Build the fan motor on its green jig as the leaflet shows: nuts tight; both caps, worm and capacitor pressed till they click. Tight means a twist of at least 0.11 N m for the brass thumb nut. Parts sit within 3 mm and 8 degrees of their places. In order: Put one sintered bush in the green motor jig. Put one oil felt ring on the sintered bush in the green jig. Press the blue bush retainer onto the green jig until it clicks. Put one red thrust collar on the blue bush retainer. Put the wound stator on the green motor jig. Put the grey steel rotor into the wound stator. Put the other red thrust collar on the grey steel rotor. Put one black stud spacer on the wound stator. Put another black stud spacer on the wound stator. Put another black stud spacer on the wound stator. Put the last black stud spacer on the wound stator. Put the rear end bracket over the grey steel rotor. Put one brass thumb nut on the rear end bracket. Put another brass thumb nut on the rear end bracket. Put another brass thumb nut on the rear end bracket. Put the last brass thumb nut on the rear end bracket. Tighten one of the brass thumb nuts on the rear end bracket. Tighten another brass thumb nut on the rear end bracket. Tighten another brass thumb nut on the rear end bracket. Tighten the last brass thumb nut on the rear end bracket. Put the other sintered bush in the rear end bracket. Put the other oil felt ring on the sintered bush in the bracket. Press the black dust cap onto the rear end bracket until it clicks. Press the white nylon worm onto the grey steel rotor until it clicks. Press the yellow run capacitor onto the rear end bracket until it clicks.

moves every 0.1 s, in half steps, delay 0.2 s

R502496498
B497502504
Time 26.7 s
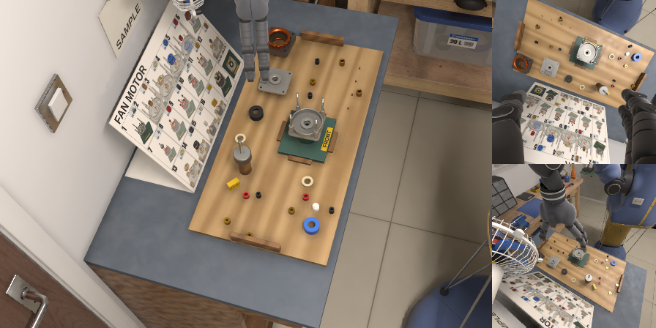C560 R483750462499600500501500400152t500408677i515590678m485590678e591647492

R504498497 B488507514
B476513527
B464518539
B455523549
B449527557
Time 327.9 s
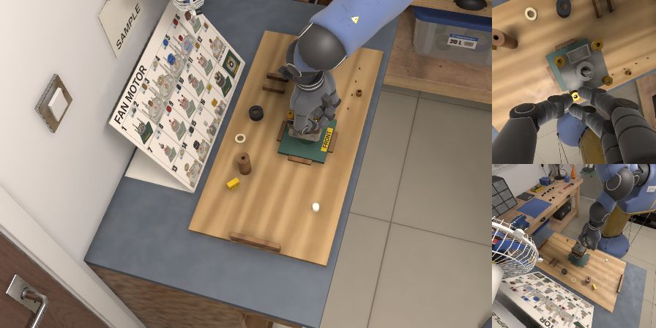C560 R514794437510599509577487562000t500488676i515515678m485501674e600662466

R504498497500526500500m500494497
R506498497t500510495i500489496m500497498
Rt500499500i500499500m500501500
Rt500498500i500501500m500502500
Rt500498500i500503500m500504501
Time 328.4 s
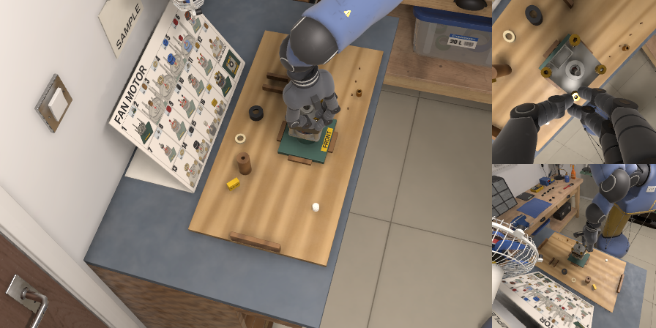C560 R513794438512599505592487537000t500487676i515515678m485500673e600665468

Rt500497500i500504500m500505501
Rt500495500i500506500m500511502
Rt500494501i500506500m500513503
Rm500512503
Rt500498500i500501500
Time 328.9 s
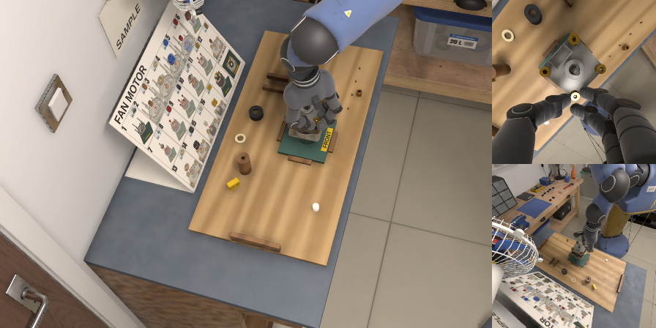C560 R513794438512599505592487537010t500482676i515520678m485508675e600665468

Ri500497500m500504501
Rm500503501
hold
hold
R506494499500460500500
R510492498500420500500
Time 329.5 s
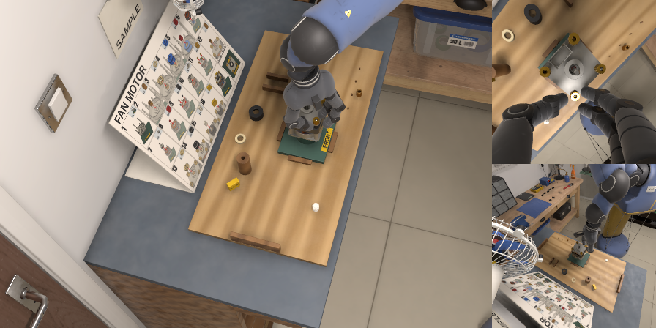C560 R514794437512599505592487537018t500479676i515520678m485519678e600665468

R510492498500404500500
R510494500500410500500
R506498501500444500500
R504500501500478500500t500503500i500495500m500496500
Rt500504500m500495500
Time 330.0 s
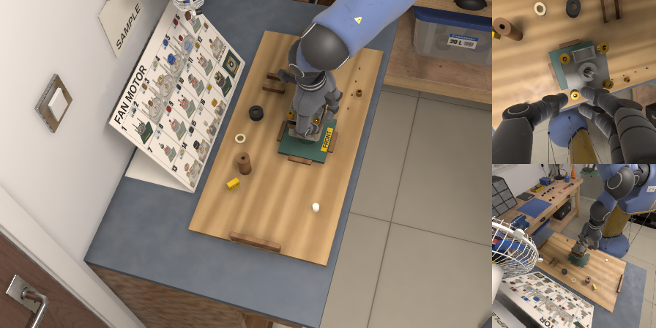C560 R515794438506599512548486587018t500479676i515520678m485519678e603657462

Rt500504500i500494500m500495500
Rt500504501i500494500m500495500
Rt500504500i500499499m500495500
Rt500505500i500500499m500495500
Rt500500499m500495500
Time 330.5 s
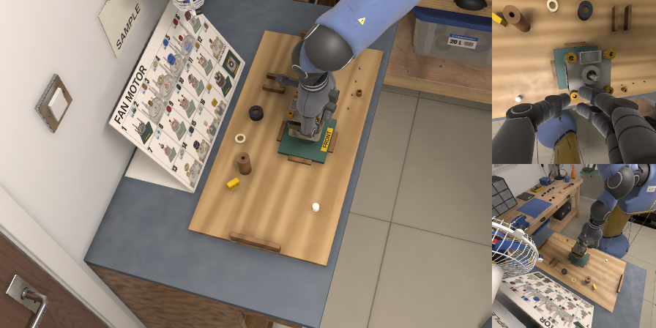C560 R515794438506599512545486588008t500484677i515515679m485513678e603657462

Rt500504498i500494498m500497498
Rt500512494i500486495m500492495
Rt500521490i500481492m500487493
R502496500500506502500t500522490i500480492m500488494
R502498498500528502500
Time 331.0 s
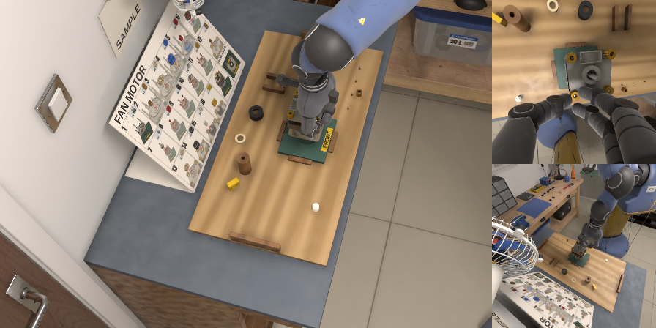C560 R515794438506599512545486588001t500487676i515515678m485504675e603657462

R500498498500550500500t500519490
R498500500500562500500i500479491
R500500500500566500500
R500498500500566500500
R500498500500562500500
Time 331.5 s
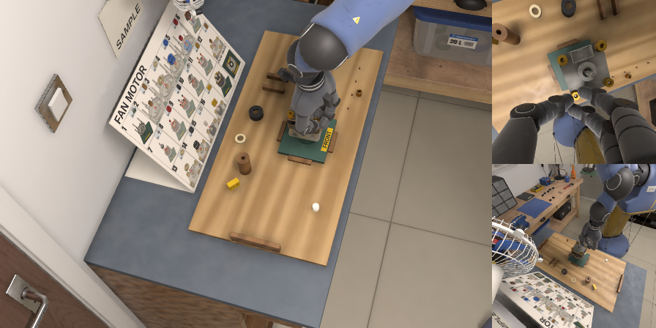C560 R514794437509599509573487567000t500488675i515515678m485500673e600661465

R502498500500540500500
Rt500514493i500485494m500496498
Rt500505498i500495498m500499499
Rt500499500i500501500m500501500
Rt500498500i500503500m500502500
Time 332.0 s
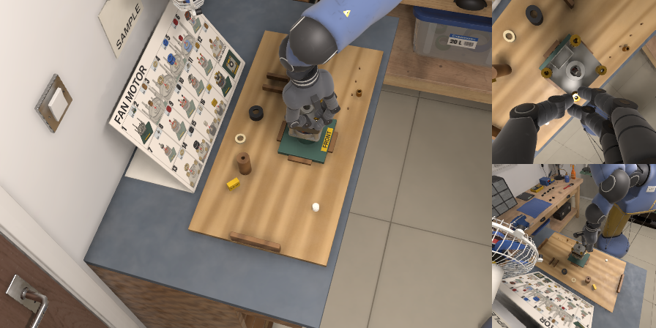C560 R513794438512599505592487537000t500488675i515515678m485500673e600664468

R506500497t500497500i500504500m500504500
Rt500497500i500504500m500505501
Rt500495500i500504500m500512503
Rt500495501i500504500m500513504
Rt500497501i500504500m500512504
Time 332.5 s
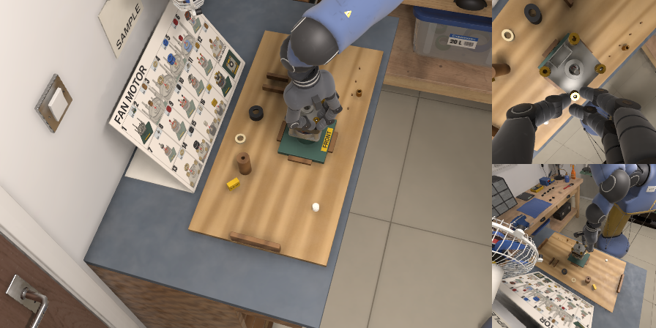C560 R514794437512599505592487537006t500483676i515519678m485504673e600665468

hold
Rm500504501
hold
Ri500499500m500502500
hold
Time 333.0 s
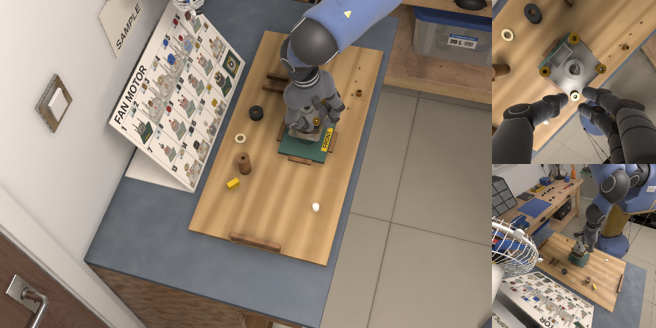C560 R514795437512599505592487537019t500479677i515522678m485519678e600665468

hold
R506494499500462500500i500499500
R508490499500422500500
R510490498500404500500i500499500
R510494500500408500500i500498500
R507498503500442500500
R504500501t500505500i500497500m500497500
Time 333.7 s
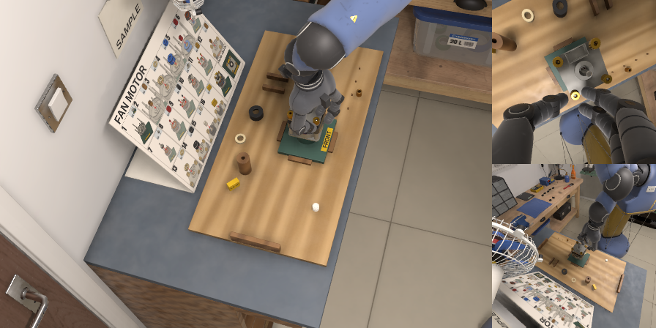C560 R515794437508599511559486579019t500479677i515521678m485520678e602657462

Ri500495500m500496500
Rt500505500m500496500
Rt500505500i500495500m500496500
Rt500505500i500501500m500496500
Rt500500499i500501500m500496501
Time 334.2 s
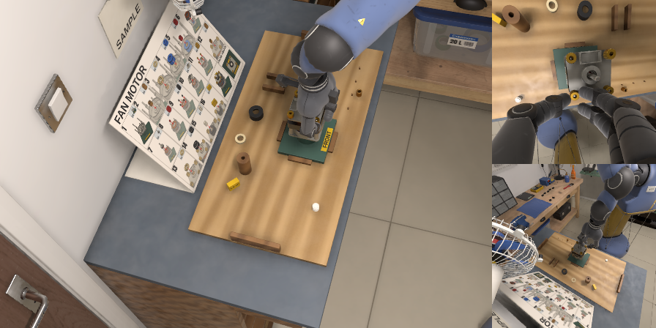C560 R515794438506599512545486588010t500484677i515517678m485516678e602657462

Rt500499499m500496500
Ri500499500m500495500
Rt500504499i500496499m500497499
Rt500513495i500490496m500492496
Rt500521490i500484493m500487493
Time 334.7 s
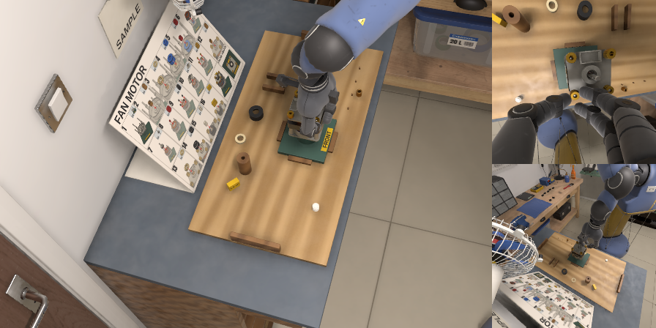C560 R515794438506599512545486588007t500484677i515517678m485510678e602657462

Rt500522489i500482492m500486493
R502496500500504500500m500491496
R502496500500526502500i500481492
R500498500500550502500
R498498500500562500500
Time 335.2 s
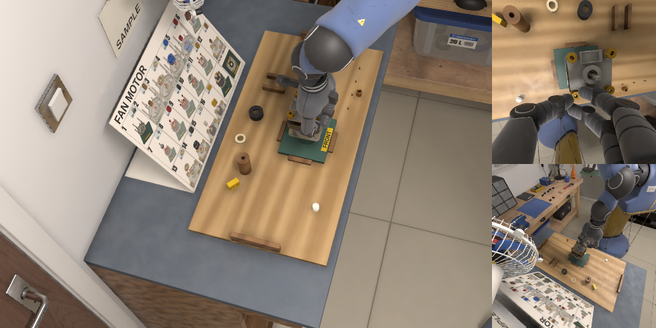C560 R515794438506599512548486587000t500488675i515516678m485500673e602657463

R498498500500564500500
R498498500500566500500
R500498500500562500500
R500498500500540500500
Rt500515493i500486495m500496498
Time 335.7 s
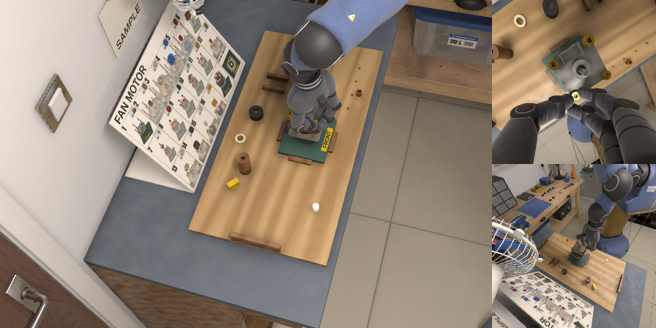C560 R514794437511599507587487548000t500489675i515515678m485500673e600664468

Rt500505498i500495498m500498499
R504498499500502500500t500499500i500501500m500501500
Rt500498500i500502500m500502500
Rt500497500i500503500m500504500
Rt500496500i500503500m500505501
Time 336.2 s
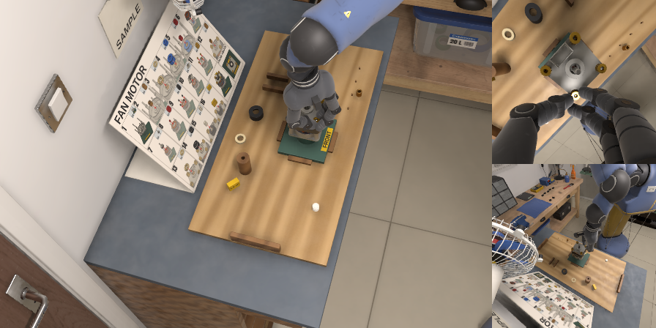C560 R514794437512599505592487537000t500487676i515517678m485501674e600665468

Rt500494500i500505500m500513503
Rt500494500i500505500m500513503
Rt500496501i500505500m500511503
Rt500499501i500501500m500507502
Ri500497500
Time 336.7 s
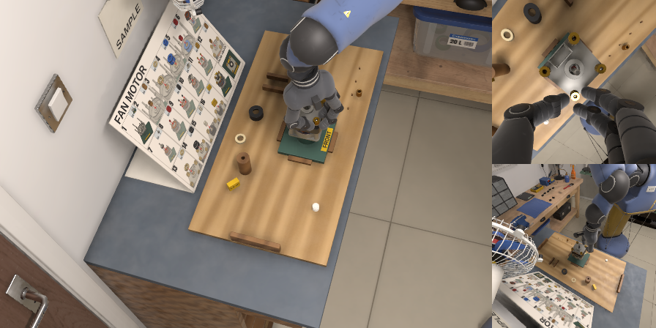C560 R514795437512599505592487537016t500479676i515523678m485514676e600665468

Ri500496500
hold
hold
R506494499500460500500i500499500m500501500
R508492501500420500500
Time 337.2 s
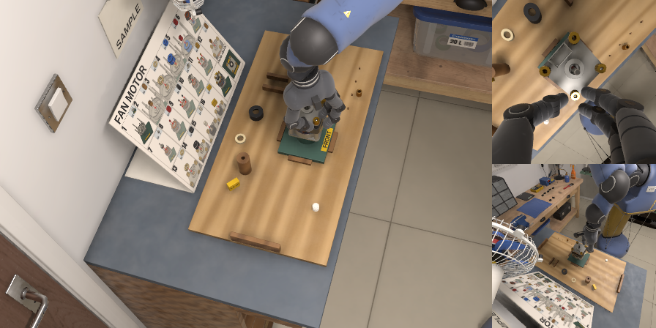C560 R514795437512599505592487537018t500479677i515521678m485519678e600665468

R510490500500404502500
R510494500500410502500
R506496501500444500500
R504500501500480500500t500505500i500497500m500497500
Ri500496500m500496500
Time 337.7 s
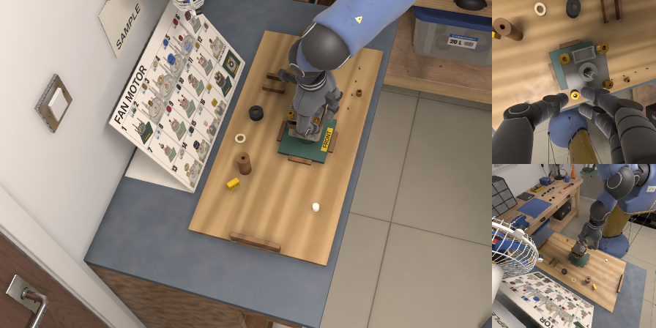C560 R515794438506599512548486587018t500479677i515520678m485519678e603657462

Rt500505500i500496500m500496500
R502496498500500500500t500505500i500496500m500496500
Rt500500499i500501500m500496500
R504496499t500500499m500496500
Rm500496500
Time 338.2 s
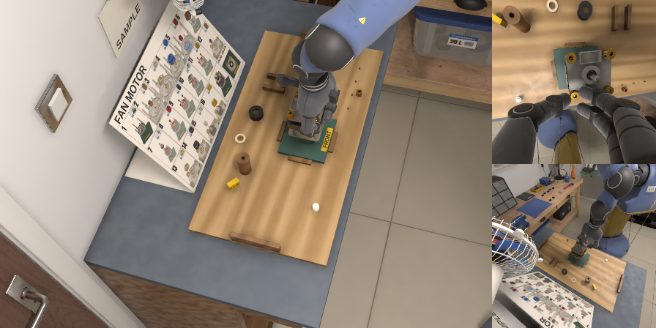C560 R515794438506599512545487588009t500485677i515517678m485515678e603657462

Rm500496500
Rm500496500
Rt500503499i500498499m500499499
Rt500509497i500493498m500496498
Rt500510496i500492497m500495497
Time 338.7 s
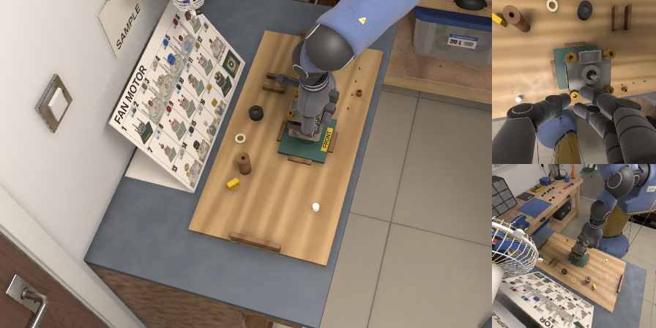C560 R515794438506599512545487588007t500484676i515518678m485509678e603657462

R502496500500504500500t500510496m500495498
R500498498500526500500t500511495i500491497m500495498
R500500498500550500500t500513494i500489496m500495498
R498500498500564500500t500514493i500487495m500495497
R498498498500566500500t500516492i500485494m500494497
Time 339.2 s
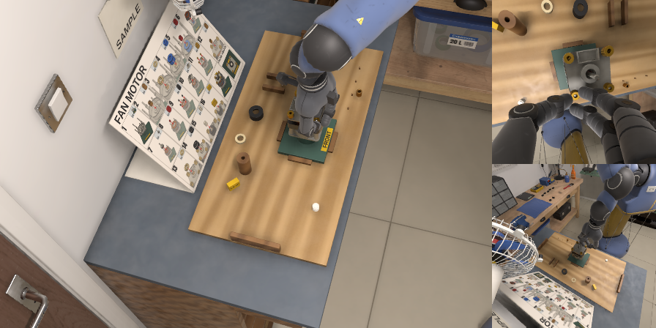C560 R514794438508599511560487579000t500487675i515516677m485502674e601659463

R498498498500566500500t500518492i500484494m500493497
R500498500500560500500i500483493
R502498500500538500500
Rt500513494i500487495m500495498
Rt500504498i500496499m500499499
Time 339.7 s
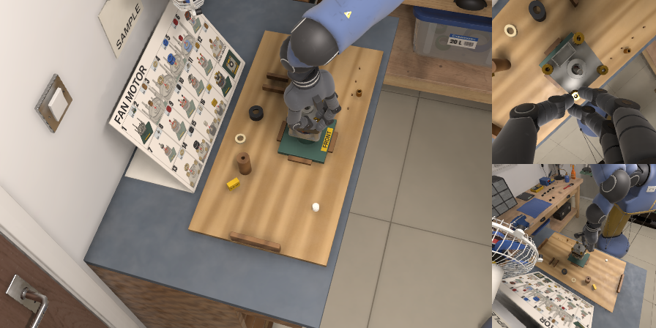C560 R513794437512599505592487538000t500489675i515516677m485500674e600665468

Rt500499500i500501500m500501500
Rt500498500i500502500m500502500
Rt500497500i500503500m500504500
Rt500497500i500504500m500505500
hold
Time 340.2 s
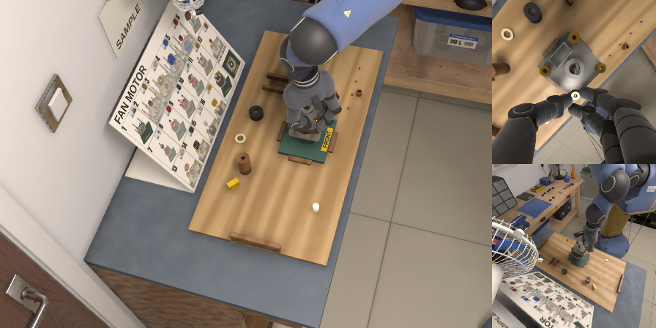C560 R514794437512599505592487537002t500485675i515518677m485502674e600665469

Rt500498499i500501500m500502500
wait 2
Rt500500501m500504501
Rt500499502i500499501m500510503
Rt500498501m500511503
R504496499500494502500t500498501
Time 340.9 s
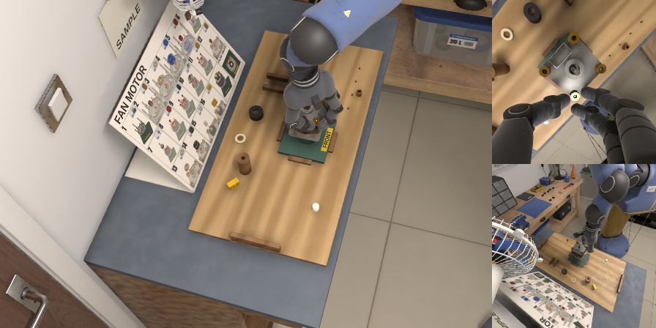C560 R514795437512599505592487537009t500482675i515520677m485508674e600665469

R506494499500460502500i500499500
R508492499500424500500m500502501
R508492501500408500500
R510494500500410500500t500499500m500502501
R508496501500442500500
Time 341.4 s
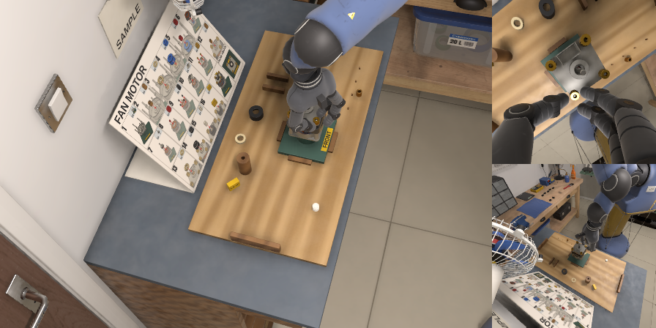C560 R514794437510599509572487568016t500480676i515519678m485517677e601659464

R504500501t500504500i500496500m500497500
R502500500500498502500i500495500m500496500
R502498500t500505500i500495500m500496500
Rt500505500i500500499m500496500
Rt500499500i500500499m500496500
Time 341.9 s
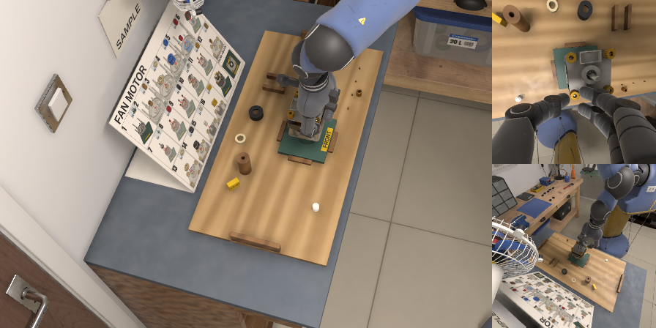C560 R515794438506599512545487588011t500483676i515517678m485516678e603657462

Rt500499500m500496501
Rm500496500
Ri500501500m500495500
Rt500505498i500497499m500497498
Rt500513495i500491497m500492496
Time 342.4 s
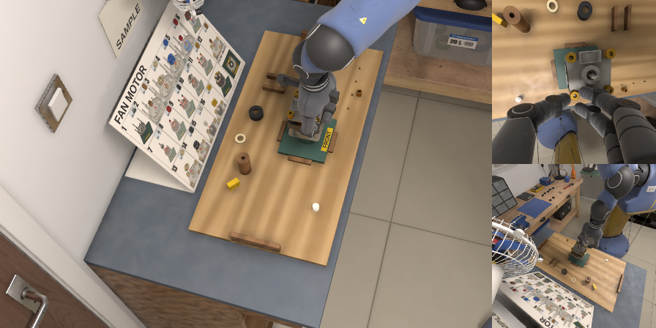C560 R515794438505599512545487588008t500483677i515517678m485510678e603657463

Rt500520491i500485495m500488494
Rt500516493i500487495m500492496
R502496500500504500500t500516492i500486494m500494497
R502498500500526500500t500517491i500484493m500494497
R500500498500550500500t500519491i500482493m500493497
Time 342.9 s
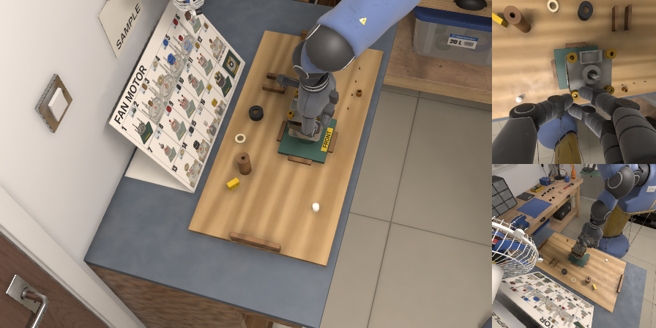C560 R515794438506599512546487588000t500488675i515516677m485500674e603657462

R498500498500564500500
R498498500500566500500
R498498500500566500500
R502498500500562500500i500481493m500493497
R502500500500540500500
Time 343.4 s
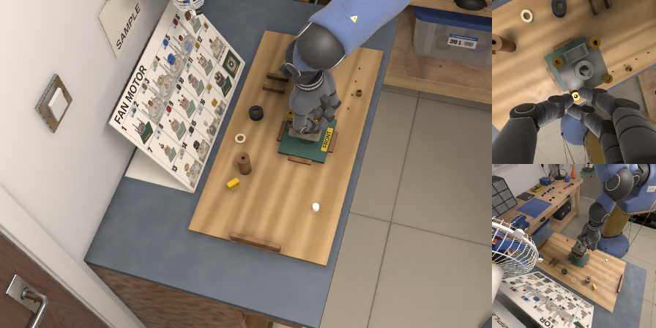C560 R514794437511599507584487552000t500488675i515515677m485499674e600663466

R504500499t500514494i500486495m500495498
Rt500505498i500496498m500498499
Rt500499500i500501500m500501500
Rt500498500i500502500m500502500
Rt500497500i500503500m500504500
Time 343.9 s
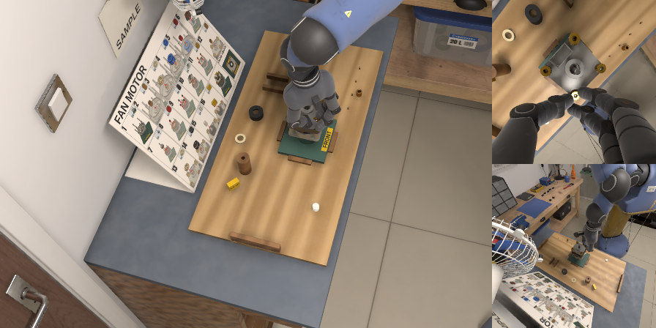C560 R514794437512599505592487537000t500487676i515516677m485500674e600665468

Rt500497500i500504500m500505500
Rt500494500i500506500m500513502
Rt500493500i500504500m500514503
Rt500496500i500500501m500512503
Rt500499501i500497501m500507502
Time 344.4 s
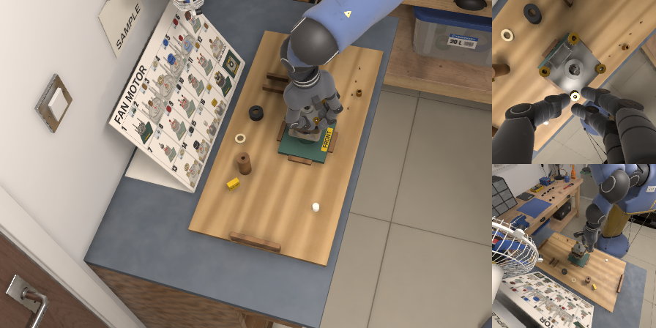C560 R514795438512599505592487537014t500480676i515522677m485512676e600665469

Rm500504501
Ri500498500m500502501
hold
hold
R502480500i500498499
R502462500
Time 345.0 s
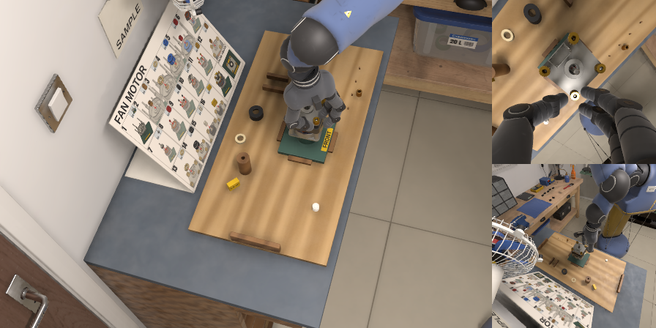C560 R514794437512599505592487537018t500479677i515520678m485519678e600665468

R504448497i500499500
R502448500500494500500t500496500i500505500m500504500
R488462510496464501500t500488500i500513500m500513500
R473480521494430503500t500486500i500515500m500515500
R468490526492414503500
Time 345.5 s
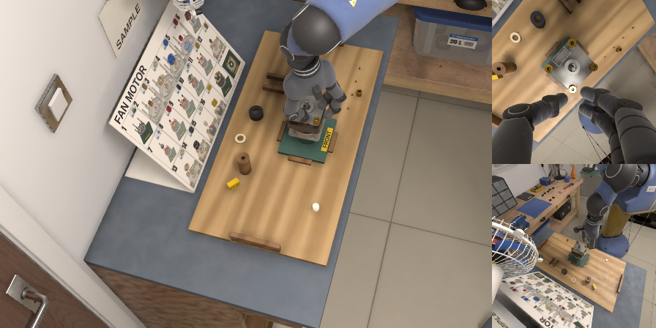C560 R513784438511599505588488547027t500474677i515524678m485524678e603659465

R468496526494410503500
R468496526497410505500
R468496526497410505500
R470496527499410504500
R468496528501410504500
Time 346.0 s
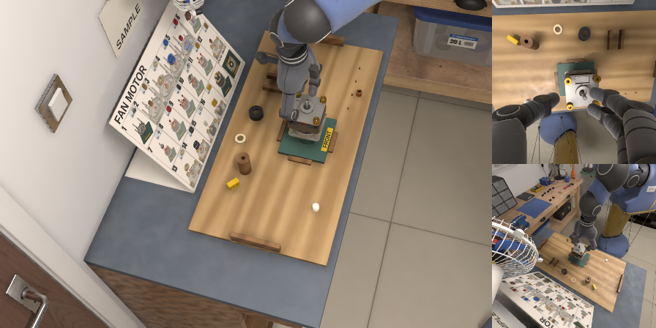C560 R502783446503600507518493598048t500464677i515535678m485535678e603653458

R468496526503412504500
R470496524503418504500
R482506515503446504500
R497516507
R504520499
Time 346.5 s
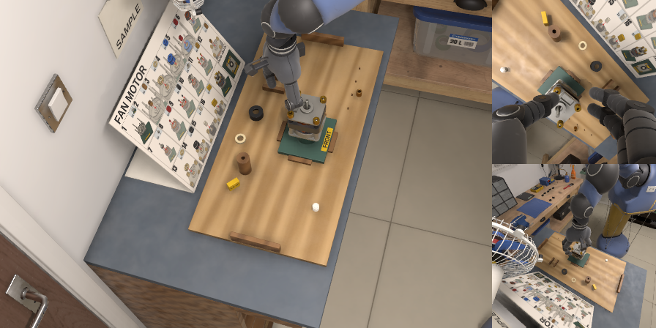C560 R495784452496600509456491589048t500464677i515535678m485535678e601649452

R504516499
hold
R504500497
hold
hold
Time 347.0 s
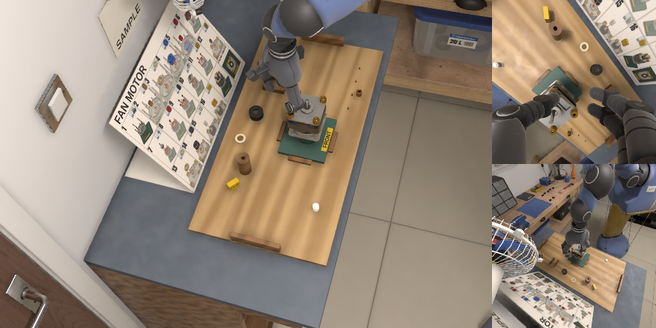C560 R495788452495600509455490589048t500464677i515535678m485535678e600650453

R504506499
R506516499500508500500
R516514501500544500500
R527510505500584500500
R533508504500604500500t500497501
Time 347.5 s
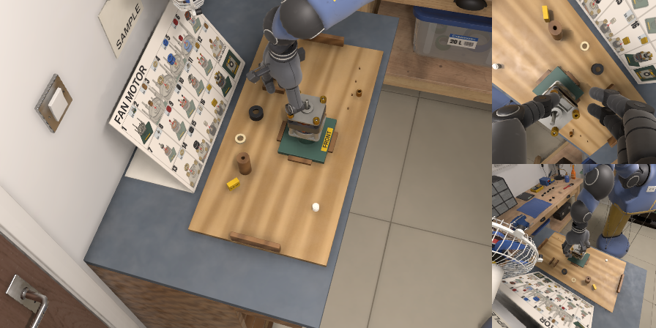C560 R496789452496600508467491594046t500466676i515535678m485535678e600652455

R535508500502608500500
R533508492504606499500
R532508484504606497500t500496502
R529508481504606497500
R525508478504604497500t500495502
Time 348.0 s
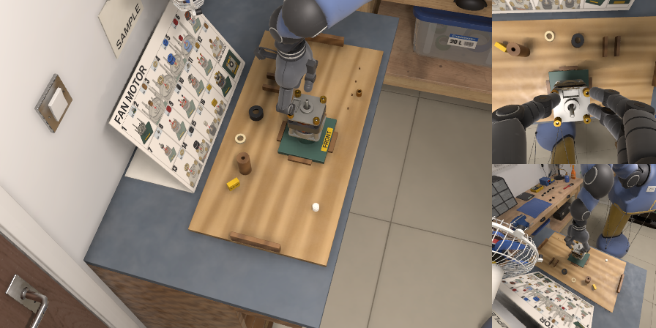C560 R504789451504600506557493582046t500466676i515535678m485535678e603660466

R520508474501602496500
R516508473501600496500t500494502
R509508470501598496500
R505508469501598496500t500494502
R499508470499598494500t500493502
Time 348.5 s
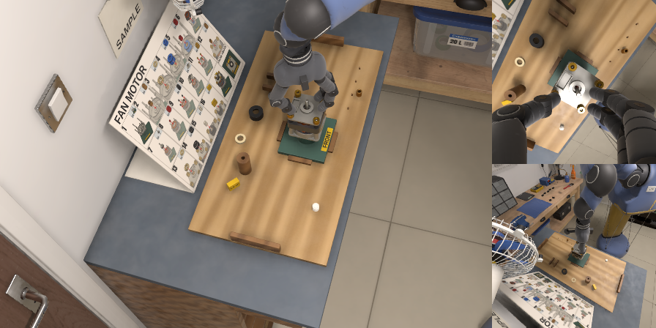C560 R508789444506600500600494503046t500466676i515535678m485535678e603670475

R495508472497596494500
R489508473497596496500
R484510476497598496500
R480510481497598496500t500493502
R479510485498596498500
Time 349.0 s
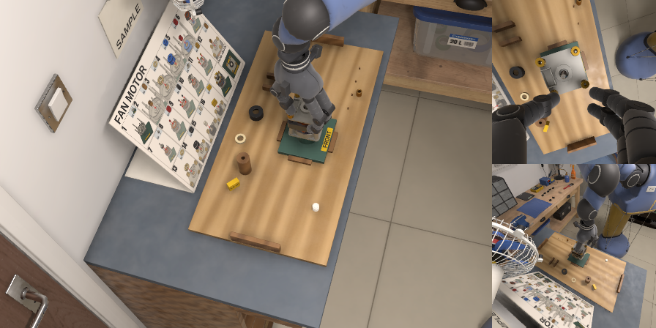C560 R505789437504600494565493425047t500465677i515535678m485535678e601681482

R476510488496596499500
R475510494496598499500
R474510500496600499500t500494501
R475510506496600501500
R476510512496602501500
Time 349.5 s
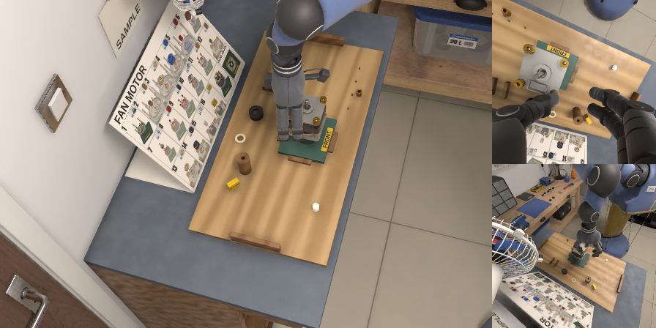C560 R497789435498600492482492402049t500464677i515535678m485535678e598689486

R478510516496602503500
R483510521496602503500
R486508525496602503500
R492510526498600502500e500524512
R498510525498596502500e505504505
